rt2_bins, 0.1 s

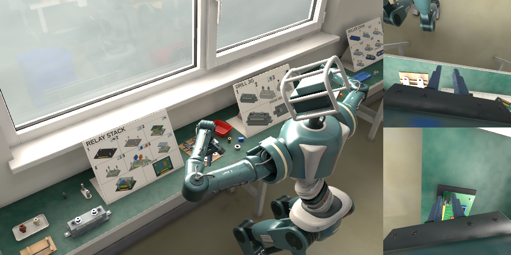R 414 -649 45, 1 1 -100, 92 39 1, 21. L 302 321 131, 0 0 -100, 6 100 0, 28. Base. Camera -583 1051 1229, 64 -47 -61, -60 -80 0

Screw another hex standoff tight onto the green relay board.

0 128 128 128 128 128 128 206 128 128 128 128 128 128 191 128 128 128
